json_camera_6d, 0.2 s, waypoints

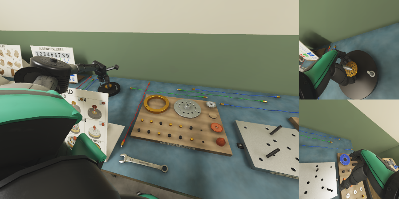R 637 -3 308, 3 75 66, 74 -46 49, 96, tips 15 -12 123, 21 106 124, 4 106 125, -13 107 122, -28 104 102. L -320 -109 857, 1 77 64, 36 59 -72, 49, tips 15 -14 124, 24 -77 125, 6 -77 125, -10 -42 56, -22 -42 51. Base. Head 38 39. Camera 517, -3 -76 -65
{"right": {"position": [0.637, -0.003, 0.308], "rotation": [-0.673, -0.470, 0.571, 0.738, -0.463, 0.490], "gripper": 0.096, "thumb": [0.015, -0.012, 0.123], "index": [0.021, 0.106, 0.124], "middle": [0.004, 0.106, 0.125], "ring": [-0.013, 0.107, 0.122], "little": [-0.028, 0.104, 0.102]}, "left": {"position": [-0.320, -0.109, 0.857], "rotation": [0.933, -0.238, 0.272, 0.361, 0.593, -0.720], "gripper": 0.049, "thumb": [0.015, -0.014, 0.124], "index": [0.024, -0.077, 0.125], "middle": [0.006, -0.077, 0.125], "ring": [-0.010, -0.042, 0.056], "little": [-0.022, -0.042, 0.051]}, "base": [0.000, 0.000, 0.000], "head": [0.665, 0.676]}

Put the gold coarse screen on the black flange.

{"right": {"position": [0.638, -0.003, 0.308], "rotation": [-0.678, -0.463, 0.572, 0.734, -0.469, 0.491], "gripper": 0.096, "thumb": [0.015, -0.012, 0.123], "index": [0.021, 0.106, 0.124], "middle": [0.004, 0.106, 0.125], "ring": [-0.013, 0.107, 0.122], "little": [-0.028, 0.104, 0.102]}, "left": {"position": [-0.319, -0.102, 0.862], "rotation": [0.932, -0.238, 0.272, 0.362, 0.594, -0.718], "gripper": 0.034, "thumb": [0.016, -0.028, 0.122], "index": [0.023, -0.069, 0.124], "middle": [0.006, -0.070, 0.123], "ring": [-0.010, -0.041, 0.057], "little": [-0.022, -0.042, 0.051]}, "base": [0.000, 0.000, 0.000], "head": [0.648, 0.678]}
